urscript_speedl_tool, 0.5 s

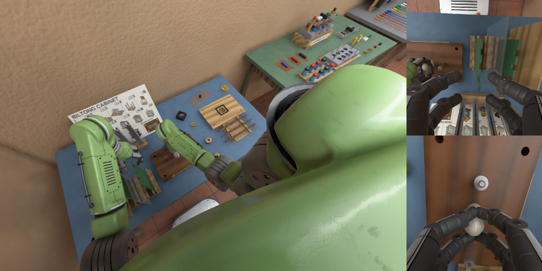R -158 851 350, 0 100 0, 67 0 -74, 0, tips 20 -1 144, 18 7 146, -18 5 144, -18 -4 144. L -295 621 208, 0 100 0, -83 0 -55, 36, tips 18 26 146, 18 -26 146, -18 -26 146, -18 26 146. Base. Camera 1675, 0 88 47, 100 0 0

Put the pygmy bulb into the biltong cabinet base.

speedl(in_tool([0.000, -0.001, 0.000, 0.01, -0.01, 1.97]), a=5) # right
rq_move(255) # right
set_thumb([0.000, 0.000, 0.000]) # right
set_index([0.000, 0.000, 0.000]) # right
set_middle([0.000, 0.000, 0.000]) # right
set_ring([0.000, 0.000, 0.000]) # right
speedl(in_tool([0.000, 0.000, 0.000, 0.00, 0.00, 0.00]), a=5) # left
rq_move(182) # left
set_thumb([0.000, 0.000, 0.000]) # left
set_index([0.000, 0.000, 0.000]) # left
set_middle([0.000, 0.000, 0.000]) # left
set_ring([0.000, 0.000, 0.000]) # left
set_base([0.000, 0.000, 0.000])
